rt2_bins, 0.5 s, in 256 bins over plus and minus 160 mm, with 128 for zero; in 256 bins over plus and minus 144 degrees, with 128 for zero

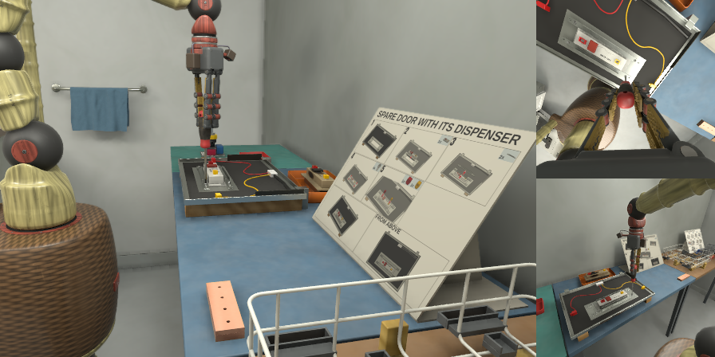R 446 19 186, -1 0 -100, 61 -79 0, 30. Camera 431 -1037 301, 17 95 -25, 99 -17 2

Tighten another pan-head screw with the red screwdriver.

0 128 128 131 128 128 171 255
